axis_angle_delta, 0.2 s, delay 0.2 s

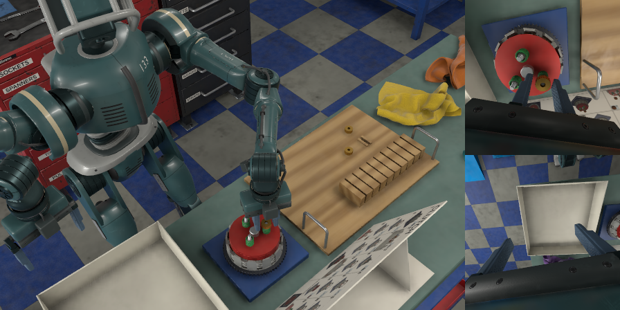R 360 -389 1187, 0 0 -100, 0 100 0, 110. L 561 20 994, 0 0 -100, 53 85 0, 35. Base. Camera 1023 -509 2032, -49 46 -74, 73 68 -6

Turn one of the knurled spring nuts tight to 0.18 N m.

left position: 0.0 0.0 -0.1; rotation: 0.00 0.00 1.00 51.3
base: 0.0 0.0 0.0
